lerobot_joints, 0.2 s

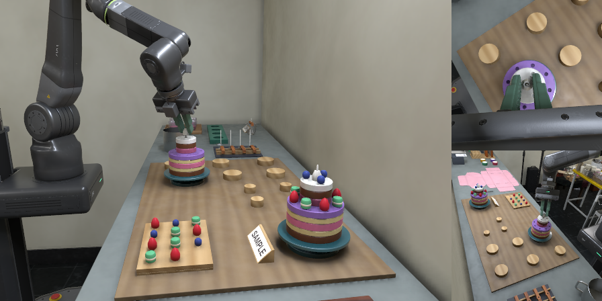R joints 30 25 90 35 68 77, 464 -156 168, 27 46 -85, 86 -51 0, 16. Torso joints 449. Base. Camera 423 -1140 357, 15 96 -25, 99 -16 0
{"j1.pos": 29.8, "j2.pos": 25.0, "j3.pos": 90.2, "j4.pos": 34.9, "j5.pos": 68.3, "j6.pos": 76.8, "grip.pos": 14, "t1.pos": 449.1, "forward.pos": 0.0, "left.pos": 0.0, "turn_left.pos": 0.0}

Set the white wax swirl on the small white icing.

{"j1.pos": 29.9, "j2.pos": 25.7, "j3.pos": 90.7, "j4.pos": 35.1, "j5.pos": 67.3, "j6.pos": 76.0, "grip.pos": 10, "t1.pos": 449.1, "forward.pos": 0.1, "left.pos": 0.2, "turn_left.pos": 0.0}
